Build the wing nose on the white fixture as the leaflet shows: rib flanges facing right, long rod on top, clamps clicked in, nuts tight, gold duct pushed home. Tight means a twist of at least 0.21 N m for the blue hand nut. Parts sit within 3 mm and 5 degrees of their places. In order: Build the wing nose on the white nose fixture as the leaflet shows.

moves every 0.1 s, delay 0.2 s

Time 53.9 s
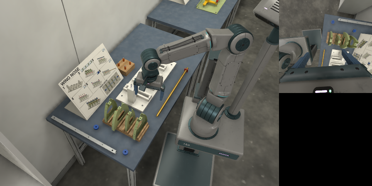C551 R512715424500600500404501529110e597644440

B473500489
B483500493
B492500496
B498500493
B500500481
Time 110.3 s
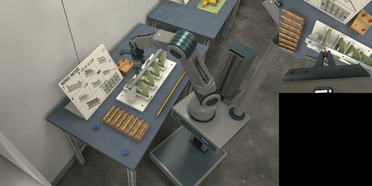C551 R497756498500600501500499600013e544652439

hold
R500503501
R500507501499501500500
R500509500
R500510500
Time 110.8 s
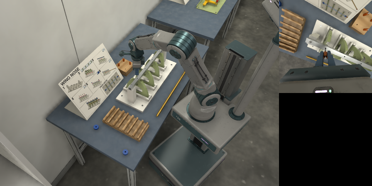C551 R497757498501600501500499600013e543653439

R500511500
R500513500
R500515500
R500516499
R500516500
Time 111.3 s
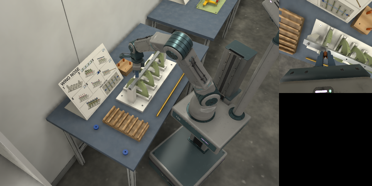C551 R497763498501600500501500600013e540655440

R500517500
R500512499
hold
hold
R500504500500500500519
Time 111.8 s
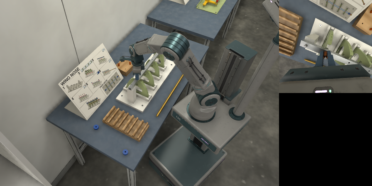C551 R497768498500600500501500600013e537656441

R500500500
hold
R500497500
hold
R499498500
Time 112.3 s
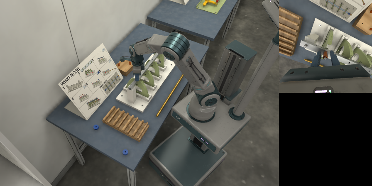C551 R497768498500600500501500600032e537656441

R500494500
R500488500
R500478500
R500471502e513493495
R499476510
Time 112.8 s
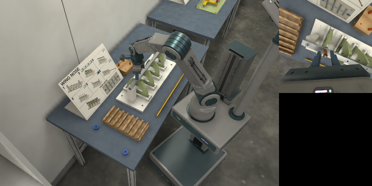C551 R497764498500600500501500600032e539655440

R496487521
R492499538500501499500
R489508551
R488519558500502500500
R488527559
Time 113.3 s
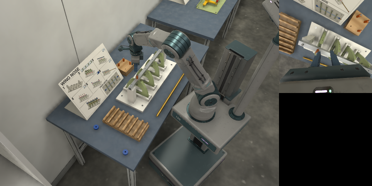C551 R494757509501600500502500600032e538656443

R488533558500502501500
R488536556
R489538555501502501500e475544544
R489537555
R489535551501502501500
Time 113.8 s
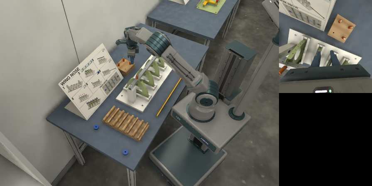C551 R488772540501600499505501600032e521673465

R491530544
R493520530
R495510515
R498503506
R500501502
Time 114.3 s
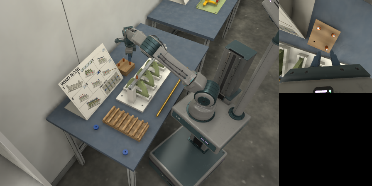C551 R483787562500600499507501600032e515695486

hold
hold
R500507499
R500516499
R500522499
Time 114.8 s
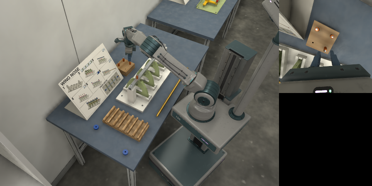C551 R483788563500600500507500600032e515696487

R499522499
R500520499
R500516500
R500510500
hold
